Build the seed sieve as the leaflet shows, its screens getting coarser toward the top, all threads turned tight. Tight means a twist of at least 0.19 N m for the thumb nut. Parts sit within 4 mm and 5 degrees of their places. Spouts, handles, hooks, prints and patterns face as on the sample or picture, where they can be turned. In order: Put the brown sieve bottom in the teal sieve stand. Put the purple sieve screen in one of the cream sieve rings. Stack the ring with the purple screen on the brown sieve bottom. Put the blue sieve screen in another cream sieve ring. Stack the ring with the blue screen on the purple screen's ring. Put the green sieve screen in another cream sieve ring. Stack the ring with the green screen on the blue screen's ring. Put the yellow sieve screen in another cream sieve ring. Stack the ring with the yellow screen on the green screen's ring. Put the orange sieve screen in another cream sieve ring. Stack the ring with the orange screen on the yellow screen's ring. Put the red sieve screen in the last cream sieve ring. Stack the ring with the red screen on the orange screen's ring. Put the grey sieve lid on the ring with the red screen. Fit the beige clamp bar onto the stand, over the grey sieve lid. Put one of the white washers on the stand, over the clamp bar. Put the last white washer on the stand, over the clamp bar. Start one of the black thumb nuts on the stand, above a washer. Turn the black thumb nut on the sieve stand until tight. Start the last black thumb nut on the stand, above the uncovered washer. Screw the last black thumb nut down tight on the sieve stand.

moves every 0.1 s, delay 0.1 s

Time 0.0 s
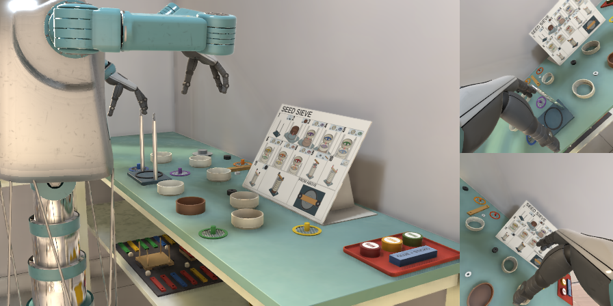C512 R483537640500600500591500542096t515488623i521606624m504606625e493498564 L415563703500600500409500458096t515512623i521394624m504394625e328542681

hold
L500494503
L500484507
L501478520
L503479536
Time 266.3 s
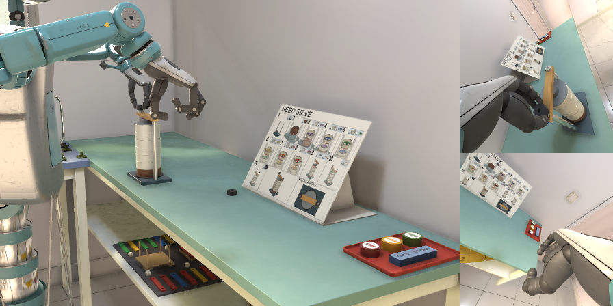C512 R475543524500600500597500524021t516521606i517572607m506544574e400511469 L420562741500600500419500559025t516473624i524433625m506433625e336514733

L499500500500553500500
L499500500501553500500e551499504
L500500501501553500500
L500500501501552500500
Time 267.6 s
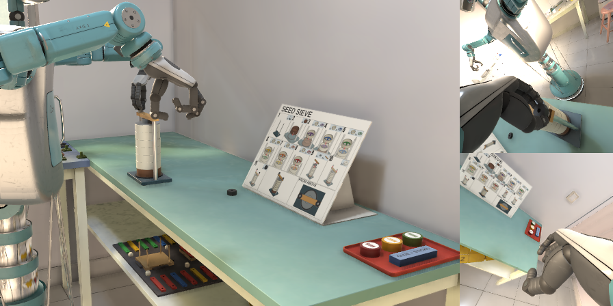C512 R475543524500600501597500525021t516521606i517572607m506544574e400511469 L420562741500600500521500598026t515474624i524434625m506433625e367514733

L500500500500486500500t500502500i500498500m500498500
L499500500500472500500t500503500i500498500m500498500
L499500499500460500500t500505500i500494500m500494500
L500500499500453500500t500506500i500493500m500493500
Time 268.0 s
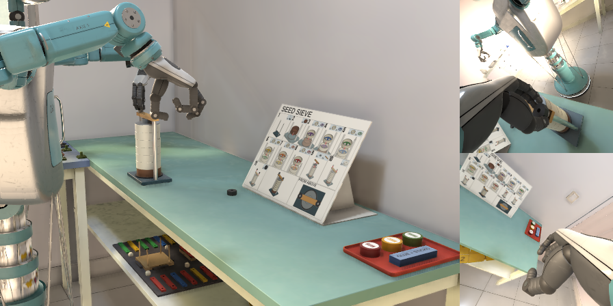C512 R475543524500600500597500525021t516521606i517572607m506544574e400511469 L420562741500600500495500600031t515477624i524431625m506430625e358515734

L501500499500450500500
L500499499500449499500
L500499499500449499500
Re500500499 L500500499500449499500e456500491
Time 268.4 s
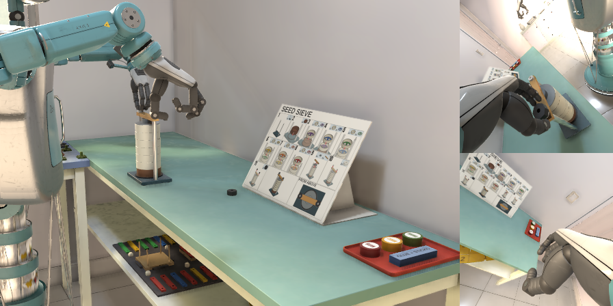C512 R475543524500600501597500525021t516521606i517572607m506544574e400511469 L420562741499600501437499578042t515481624i524425625m506424625e343514734

L501500499500450499500
L502499499499451499500
L501499500499452499500
L501500500499453500500e490499497
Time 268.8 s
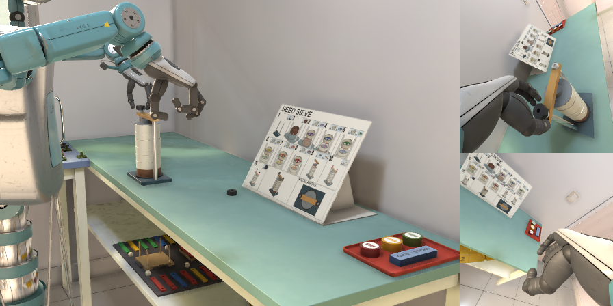C512 R475543524500600500597500524021t516521606i517572607m506544574e400511469 L420562741499600501401499517043t515482624i524424625m506424625e328514731

L501500500500452500500
L501500501500451499500
L501500501500450499500
L501499501500449500500
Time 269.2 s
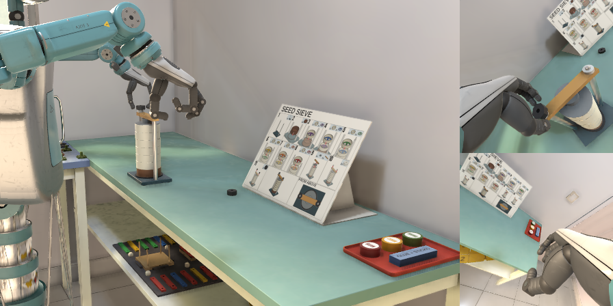C512 R475543524500600500597500524021t516521606i517572607m506544574e400510469 L420562740499600500413499450043t515482624i524424625m506424625e326513730

L501499501500449500500
L501500501501449500500
L500500501501461500500
L500500501500480501500
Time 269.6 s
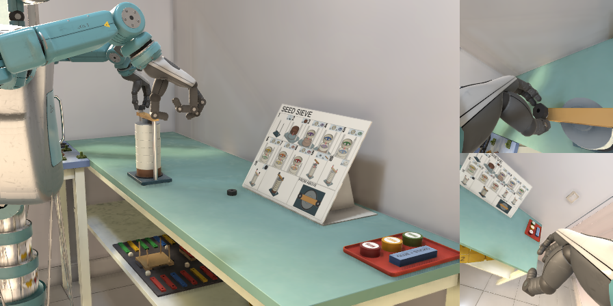C512 R475543524500600500597500524021t516521606i517572607m506544574e400511469 L421562741500600500468500405043t515482624i524424625m506424625e341514734

hold
hold
hold
L499500500500501500500t500497501i500503501m500504500
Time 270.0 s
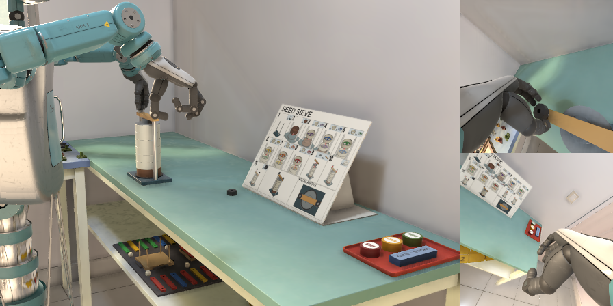C512 R475543524500600500597500525021t516521606i517572607m506544574e400510469 L421561741500600500485500401043t515482624i524424625m506424625e346515734

Lt500495501i500504501m500505500
Li500504500m500505500
Lt500495500i500507500m500505500
Lt500495500i500507500m500505500
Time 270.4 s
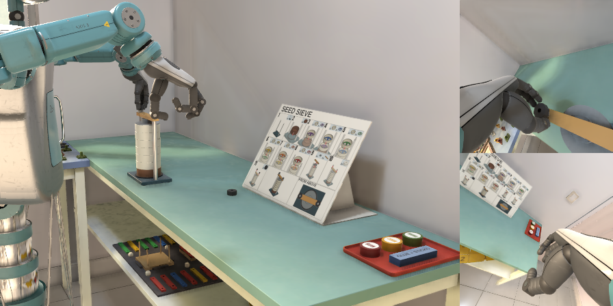C512 R475543524500600500597500525021t516521606i517572607m506544574e400510469 L420561741500600500484500401035t515478625i524428626m506428625e345515734

Lt500494500m500505500
Li500507500m500505500
L499501500500501500500t500497499i500503499m500501499
L499501500500506500500t500493497i499505498m500503498
